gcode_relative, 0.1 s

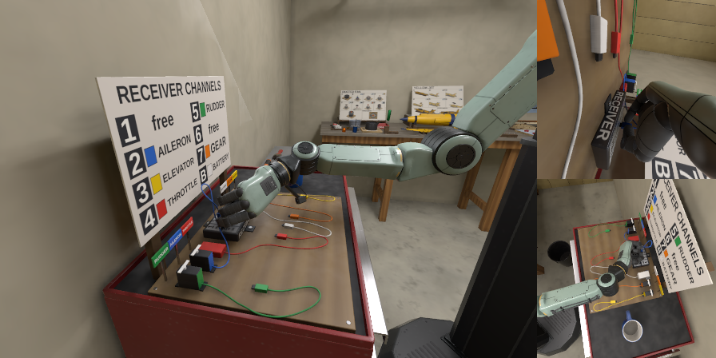R 814 -253 35, 78 -41 -47, 51 85 11, 0, tips 17 44 129, 24 68 133, 8 55 75, -14 52 67. Camera 888 269 345, -33 -86 -38, -93 37 -2

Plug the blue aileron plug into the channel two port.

G4 P0
